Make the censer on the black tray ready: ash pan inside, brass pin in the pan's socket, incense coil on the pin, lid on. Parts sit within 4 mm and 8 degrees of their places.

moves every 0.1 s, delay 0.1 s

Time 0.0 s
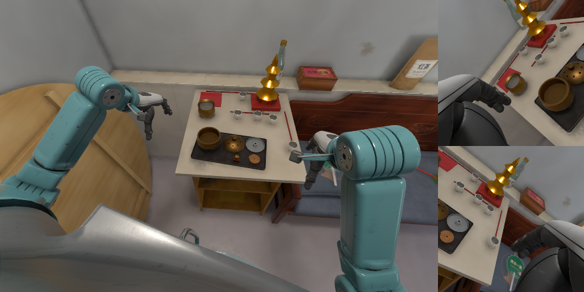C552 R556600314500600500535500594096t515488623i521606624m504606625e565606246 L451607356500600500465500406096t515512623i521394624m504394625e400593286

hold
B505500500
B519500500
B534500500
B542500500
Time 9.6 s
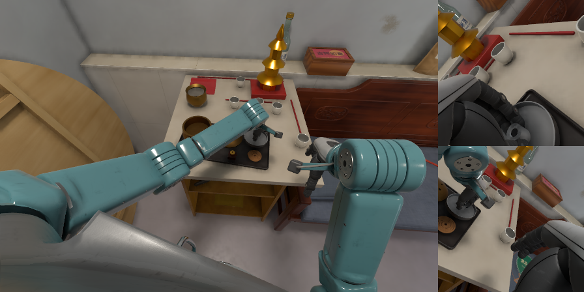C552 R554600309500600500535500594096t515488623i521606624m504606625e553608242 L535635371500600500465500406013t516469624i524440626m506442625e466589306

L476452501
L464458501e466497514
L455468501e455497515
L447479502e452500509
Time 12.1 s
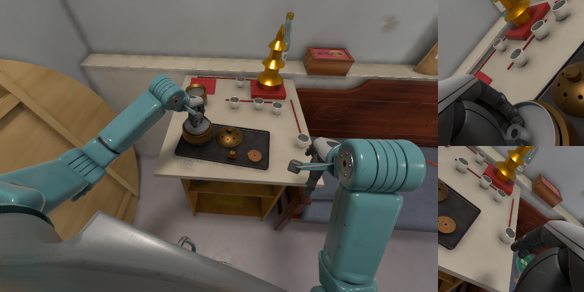C552 R554600309500600500535500594096t515488623i521606624m504606625e553608242 L478623374500600500465500406013t515469624i524441626m506442625e419593302

L500505500
L500505500
L500505500
L500505500
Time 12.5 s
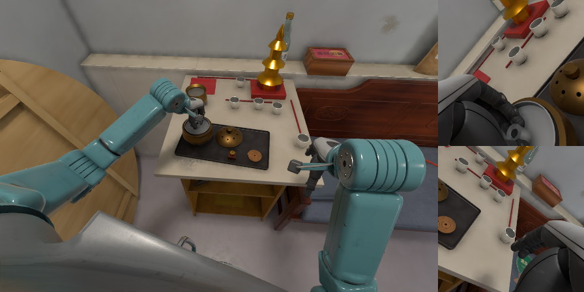C552 R554600309500600500535500594096t515488623i521606624m504606625e553608242 L478625374500600500465500406013t515469624i524441626m506442625e419593302

L500505499
L500505499
L500505500
L500505500
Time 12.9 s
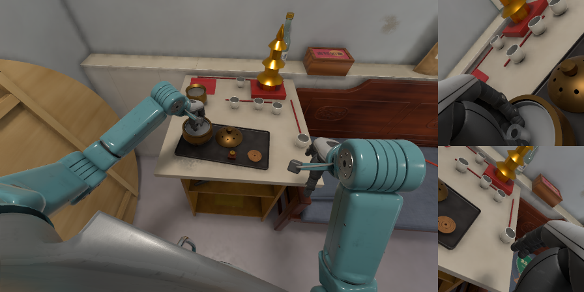C552 R554600309500600500535500594096t515488623i521606624m504606625e553608242 L478627374500600500465500406013t515469624i524441626m506442625e419594301

L500505500
L500505500
L500505500
L500505500
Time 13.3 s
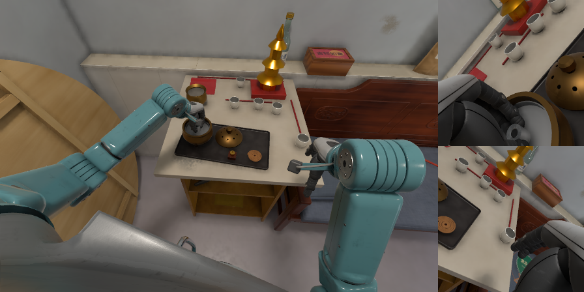C552 R554600309500600500535500594096t515488623i521606624m504606625e553608242 L478629374500600500465500406013t515469624i524441626m506442625e419594300

L500505500
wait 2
Lt500486496m500505498
L500501500t500493498i499504499m500503499
L500502500t500501500i500499500m499500500
L500501500m500499500
L500498500t500501500i500498500m500498500
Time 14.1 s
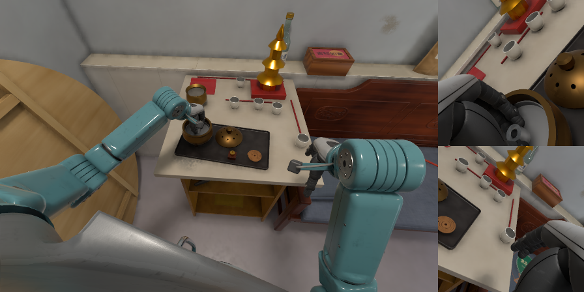C552 R554600309500600500535500594096t515488623i521606624m504606625e553608242 L478631374500600500465500406016t515471624i524439626m506441625e419595300

L500490500t500502500i500498500m500497500
L502481499t500503500i500497500m500496500
L513474491t500508500i500490500m500490500
L526472482t501509500i500489500m500488500
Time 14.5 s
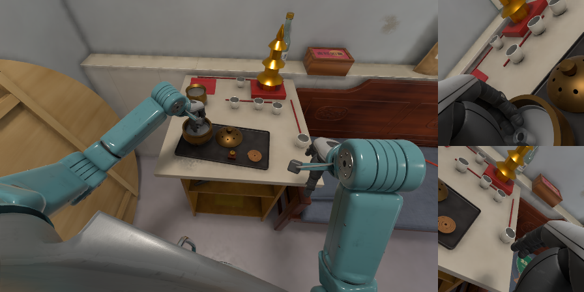C552 R554600309500600500535500594096t515488623i521606624m504606625e553608242 L480624372500600500465500406024t514475624i524435626m506436625e420594302

L538480474t501506500
L544490470
L548498467
L547501468
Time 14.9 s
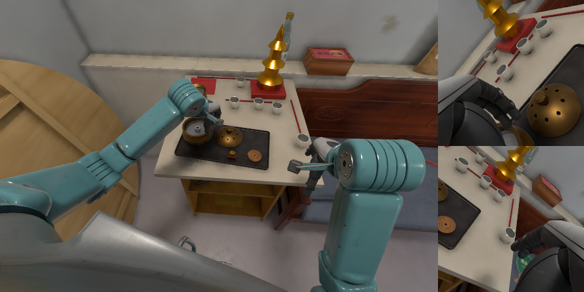C552 R554600309500600500535500594096t515488623i521606624m504606625e553608242 L498618360500600500465500406039t515481624i524427626m506426625e431597302

L539504473
L529507480e519505497
L517508488
L508508495
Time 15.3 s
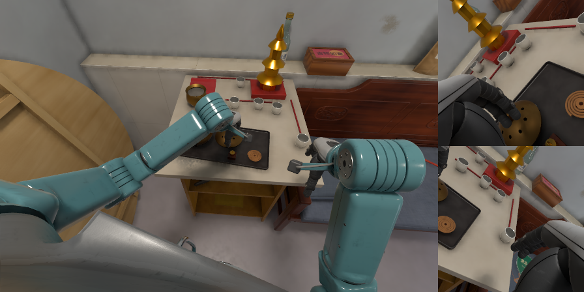C552 R554600309500600500535500594096t515488623i521606624m504606625e553608242 L510620352500600500465500406039t515481624i524426626m506426625e439599301

L503505498
hold
hold
L500510501t500496500i500504500m500503500
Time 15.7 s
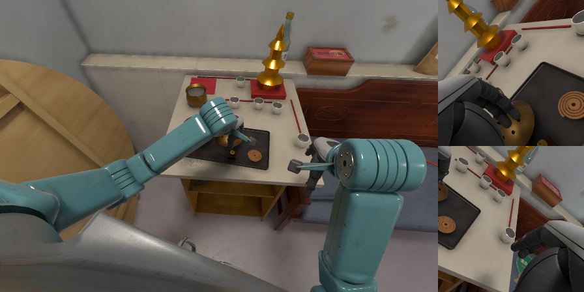C552 R554600309500600500535500594096t515488623i521606624m504606625e553608242 L511622351500600500465500406039t515481624i524426626m506426625e440599300

L500521501t500494500i500506500m500505500
L500529501t500494500i500506500
L500532500t500495500i500506500m500505500
L500528500t500496500i500506500m500505500
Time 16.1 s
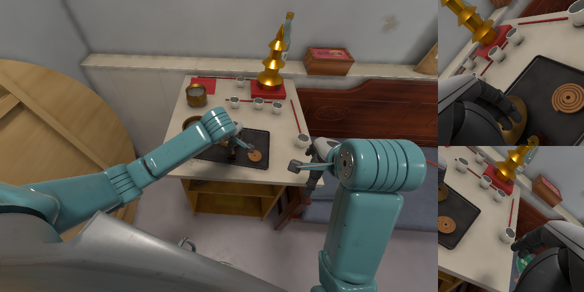C552 R554600309500600500535500594096t515488623i521606624m504606625e553608242 L511632351500600500465500406027t515474624i524433626m506431625e439602297

L500520500t500496500i500506500m500505500
L500513500t500496500i500506500m500505500
L500509500t500495500i500506500m500505500
Lt500496500i500507500m500505500
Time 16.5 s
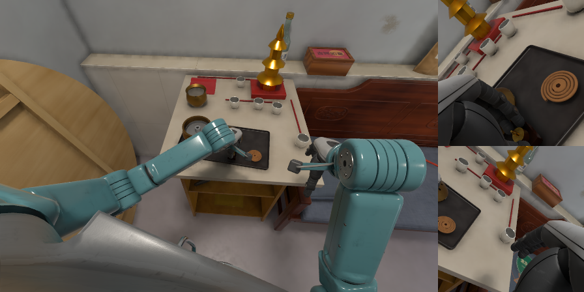C552 R554600309500600500535500594096t515488623i521606624m504606625e553608242 L511639351500600500465500407016t516470624i524440626m506438625e438603295

Lt500495500i500507500m500505500
Lt499500500i499502499m500505500
Lt500497499i499504498m500501499
Lt500491497i498505498m500503498
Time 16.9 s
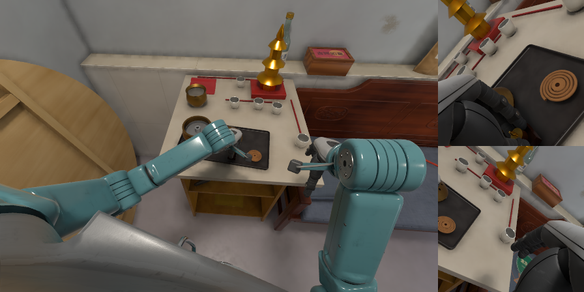C552 R554600309500600500535500594096t515488623i521606624m504606625e553608242 L511639351500600500465500406012t515469625i524443626m506441626e438603295

Lt501486496i498508498m500504497
Lt501486495i498508497m500506497
Lt502487496
hold
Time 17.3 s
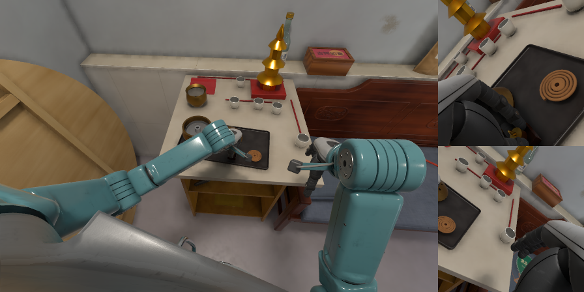C552 R554600309500600500535500594096t515488623i521606624m504606625e553608242 L511639351500600500465500407009t515467624i524444626m506441625e438603295

L500497500
L499491500
L497478502
L493463504
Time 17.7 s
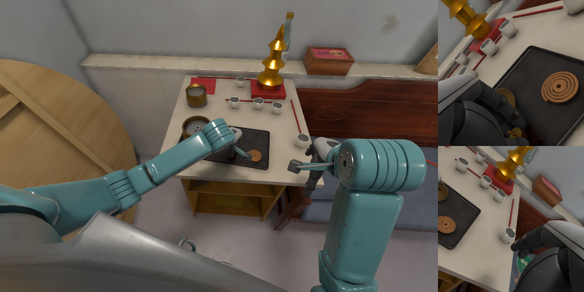C552 R554600309500600500535500594096t515488623i521606624m504606625e553608242 L511635351500600500465500406009t515467624i524444626m506441625e438602296

L486455510
L475456517e485484519
L464467524
L456481528
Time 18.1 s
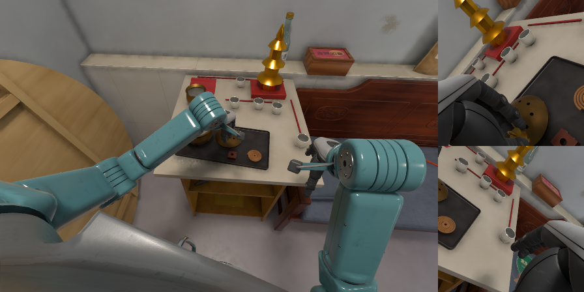C552 R554600309500600500535500594096t515488623i521606624m504606625e553608242 L501618358500600500465500406009t515467624i524444626m506441625e432597302

L454493530
L454499530
L462501525
L473502518
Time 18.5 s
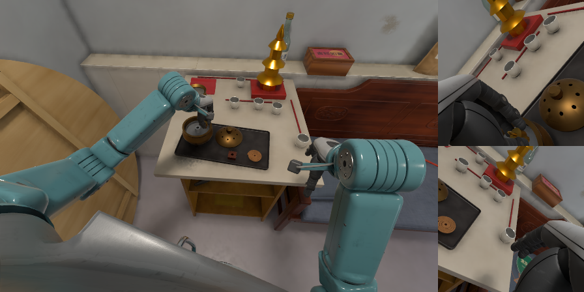C552 R554600309500600500535500594096t515488623i521606624m504606625e553608242 L483617370500600500465500407009t515467624i524444626m506441625e421592304

L484502511
L491503506
L496502503
hold
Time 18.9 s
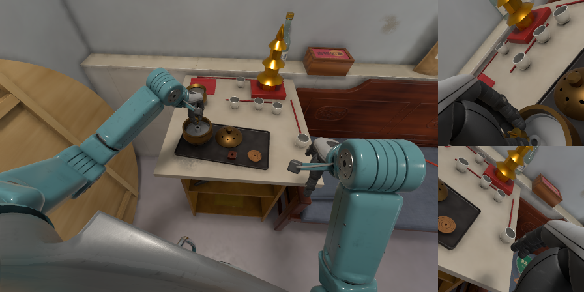C552 R554600309500600500535500594096t515488623i521606624m504606625e553608242 L478618373500600500465500407009t515467624i524444626m506441625e418591304

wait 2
L500501500
L501504500
L501505500
L502505500
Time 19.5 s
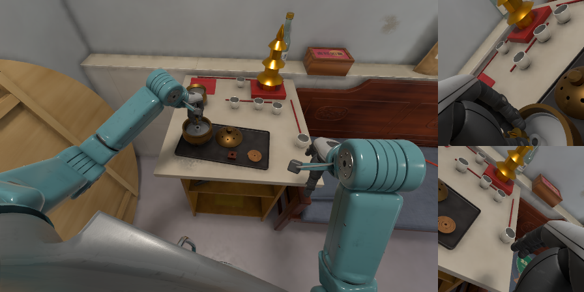C552 R554600309500600500535500594096t515488623i521606624m504606625e553608242 L478619373500600500465500406009t515467624i524444626m506441625e418592303

L501505500
L500506500
L500506500
L500505500
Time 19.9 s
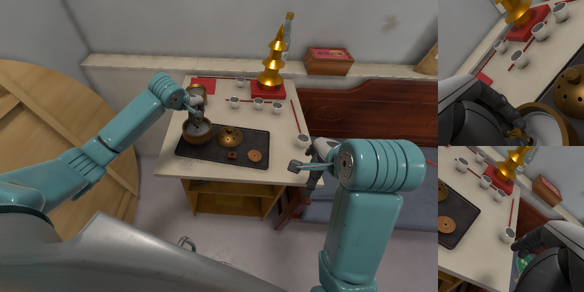C552 R554600309500600500535500594096t515488623i521606624m504606625e553608242 L479621373500600500465500406009t515467624i524444626m506441625e419592303

L500505500
L500505500
L500505500
L500505500
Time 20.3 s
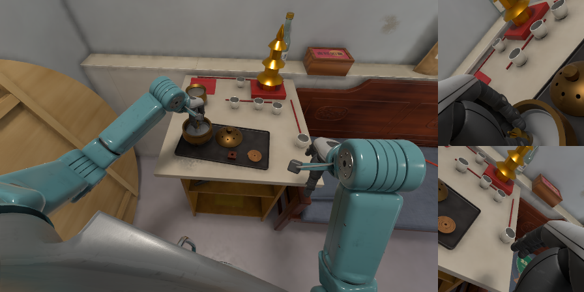C552 R554600309500600500535500594096t515488623i521606624m504606625e553608242 L479623373500600500465500406009t515467624i524444626m506441625e419593302

L499506500
L499506500
L499504500
L500502500
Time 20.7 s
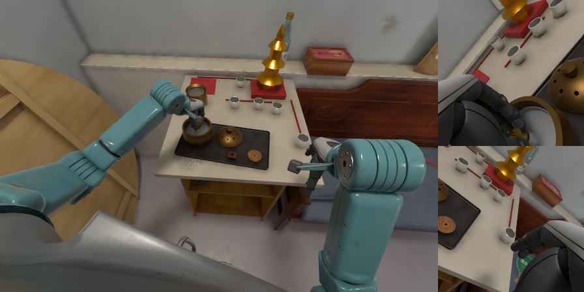C552 R554600309500600500535500594096t515488623i521606624m504606625e553608242 L478626373500600500465500406009t516467624i524444626m506441625e419594301

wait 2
Lt500493498i499503499m500503499
L500502500t500499500i500500501m500500501
L500501500t500501500i500499500m500499500
L500498500t500502500i500499500m500498500
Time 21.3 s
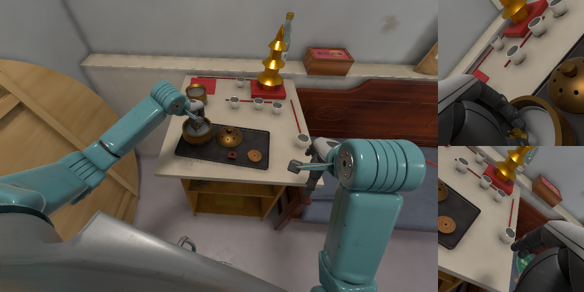C552 R554600309500600500535500594096t515488623i521606624m504606625e553608242 L479626373500600500465500406011t515468624i524443626m506441625e419594301

L500490500t500502500i500498499m500498499
L502482499t500503500i500497500m500497500
L516479493500504500500t500508500i500488500m500492500
L531481487500508500500t500513500i500484500m500487501
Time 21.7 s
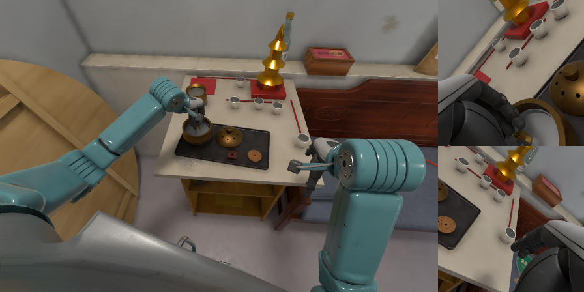C552 R554600309500600500535500594096t515488623i521606624m504606625e553608242 L479621373500600500464500407017t515471624i524440626m506438625e420592303

L543486482500510500500t500516500i500481499m500483500
L548492479500510500500t500515500i500484499m500484500
L551497478500510500500t500509500
L551499478500510500500
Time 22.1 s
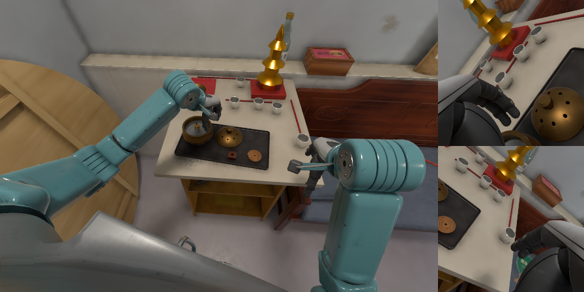C552 R554600309500600500535500594096t515488623i521606624m504606625e553608242 L497616365500600500452500413054t515488625i524419625m506419625e430593306

L551501478500510500500
L550503478500510500500
L549507479500510500500
L546511480500511499500
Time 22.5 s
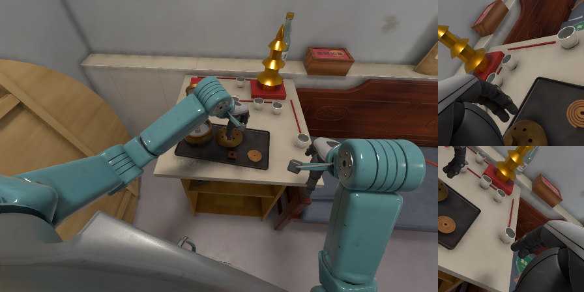C552 R554600309500600500535500594096t515488623i521606624m504606625e553608242 L518617356499600500439500420059t515491624i524416625m506416625e444594306

L536514484500510499500
L524515489500509500500
L512513495500506500500
L504510498
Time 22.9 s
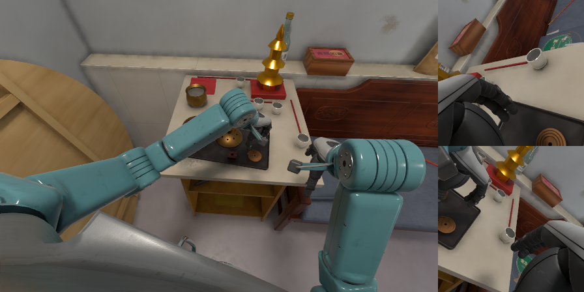C552 R554600309500600500535500594096t515488623i521606624m504606625e553608242 L532622350499600500429500429059t515491624i524416625m506416625e451595305

L501506499
hold
hold
hold
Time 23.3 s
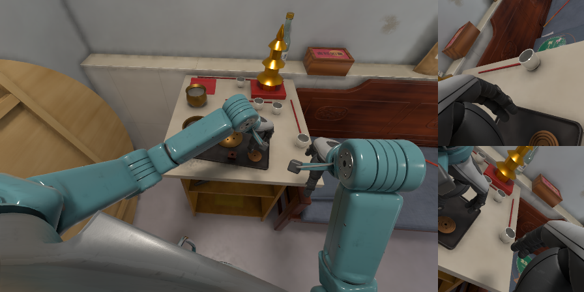C552 R554600309500600500535500594096t515488623i521606624m504606625e553608242 L532624350500600500428500430059t515491624i524416625m506416625e451595305

L499515501
L499529501e495505495
L499536500
L500534500
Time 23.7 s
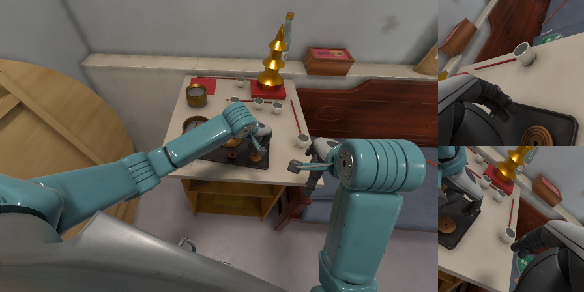C552 R554600309500600500535500594096t515488623i521606624m504606625e553608242 L532634350500600500428500430059t515491624i524416625m506416625e450597303

L500526500
L500516500
L500508500
hold
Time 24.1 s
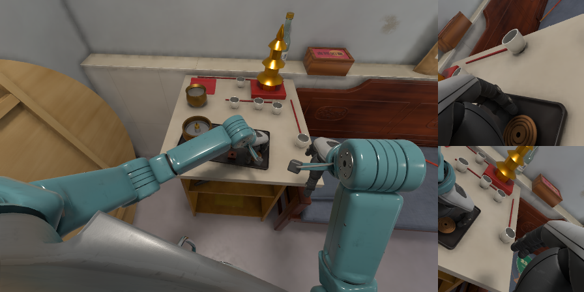C552 R554600309500600500535500594096t515488623i521606624m504606625e553608242 L532642350500600500429500430059t515491624i524416625m506416625e450598301

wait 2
Lt500494500i500506500m500505500
hold
Lt500494500m500505500
Lt500496500i500505500m500505500
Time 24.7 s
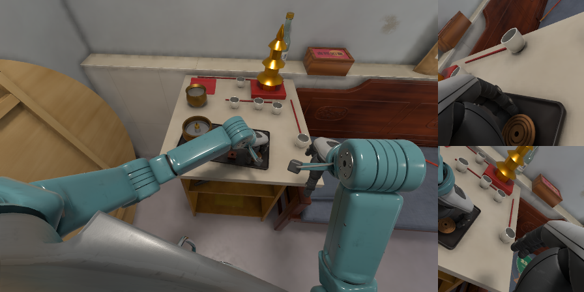C552 R554600309500600500535500594096t515488623i521606624m504606625e553608242 L532642350500600500428500430050t515486625i524421625m506420625e450599301

Lt500501500i499500500m500505500
Lm500505500
Lt500496499i500501500m500500499
Lt500491499i500503500m500500499
L500497500
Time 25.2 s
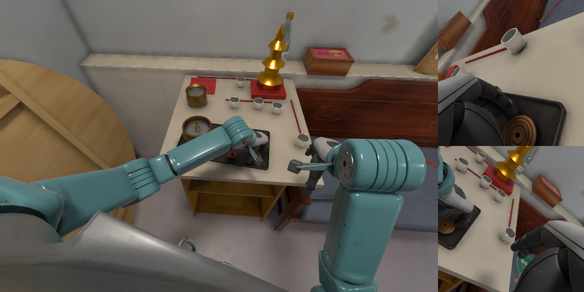C552 R554600309500600500535500594096t515488623i521606624m504606625e553608242 L532642350500600500428500430048t515486624i524422625m506423625e450599301

L500492500i500504500m500503500
L499481500m500504500
L498468501t501494500
L494458503
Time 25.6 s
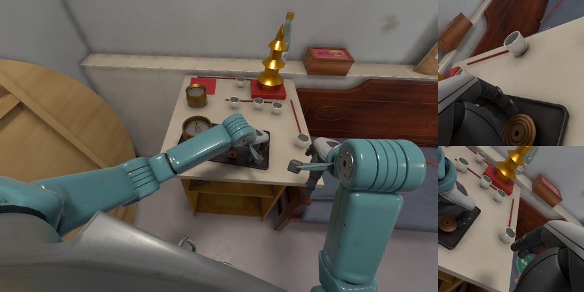C552 R554600309500600500535500594096t515488623i521606624m504606625e553608242 L532636350500600500428500430047t515484624i524423625m506423625e449597302

L489453505
L480454508
L472458512
L463467516
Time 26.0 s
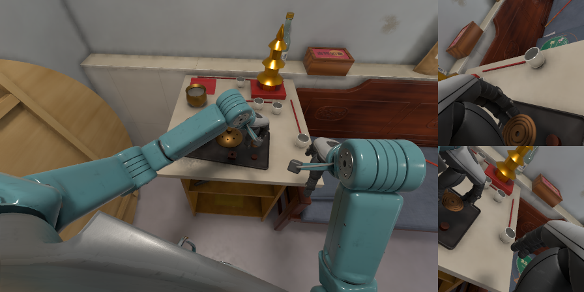C552 R554600309500600500535500594096t515488623i521606624m504606625e553608242 L526618353500600501429500430047t515485625i524423625m506423625e445593308

L458477519
L454487520
L452494521
L451498521
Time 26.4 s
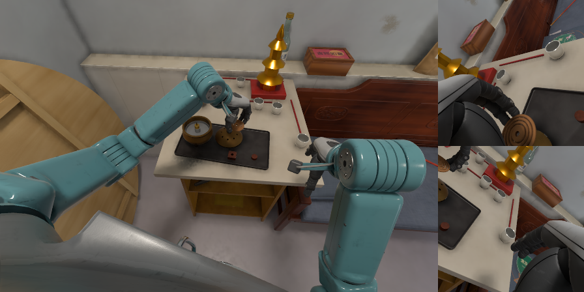C552 R554600309500600500535500594096t515488623i521606624m504606625e553608242 L508609360500600500428500430047t515485625i524423625m506423625e431589310

L451499522
L453501520
L457502519
L466502515
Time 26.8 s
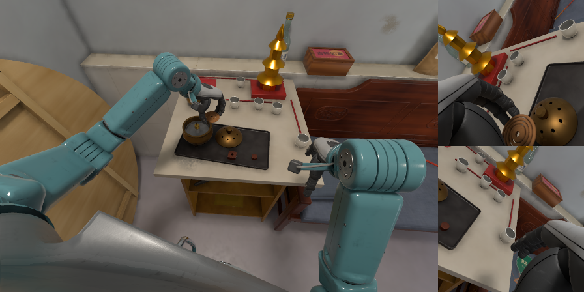C552 R554600309500600500535500594096t515488623i521606624m504606625e553608242 L488609369500600500428500430047t515485625i524423625m506423625e418586309

L477502510
L486502506
L493502503
L496502502
